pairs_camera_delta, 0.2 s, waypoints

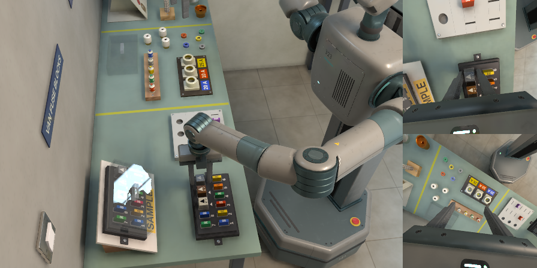R -81 -470 1520, 1 64 77, 47 68 -56, 89. L -3 148 1338, 1 64 77, 99 -9 6, 42. Camera 1174, -1 -63 -77

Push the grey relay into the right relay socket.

R: position x=-33 y=+9 z=+23 rotation rx=-0.1 ry=-5.7 rz=-7.0 grip=-40 | L: position x=+0 y=-7 z=-10 rotation rx=+0.1 ry=+0.1 rz=-0.1
